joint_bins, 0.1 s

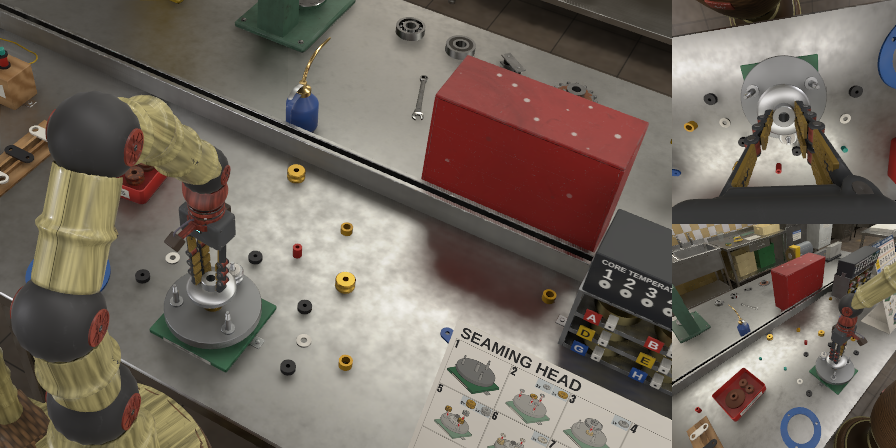R joints -25 -6 33 115 1 37 17, 398 173 138, 0 1 -100, -14 99 1, 34. Torso joints 268. Base. Camera -287 -689 1467, 52 44 -73, 68 -73 5

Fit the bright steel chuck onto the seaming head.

128 128 128 128 128 128 128 50 128 128 128 128
